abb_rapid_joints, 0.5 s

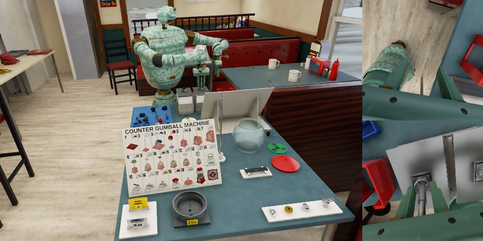R joints 88 7 -80 73 -141 115 55, 536 -7 184, 0 0 -100, -49 -87 -1, 28. L joints 74 60 -70 122 118 -117 -20, 413 265 179, 0 0 -100, 87 -49 0, 56. Torso joints 301. Base. Camera 1827 -1095 778, -73 51 -46, 59 81 -4
T_ROB_R: MoveAbsJ [87.6,7.5,-80.3,72.7,-141.4,115.5,54.5], vmax, fine, tool0;
T_ROB_R: g_MoveTo 28.0;
T_ROB_L: MoveAbsJ [74.4,59.8,-70.0,122.1,118.3,-117.3,-20.2], vmax, fine, tool0;
T_ROB_L: g_MoveTo 55.8;
Set_torso [301.0];
Set_base [0.0,0.0,0.0];

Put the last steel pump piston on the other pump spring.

T_ROB_R: MoveAbsJ [94.5,7.6,-79.8,73.3,-138.2,120.7,52.6], vmax, fine, tool0;
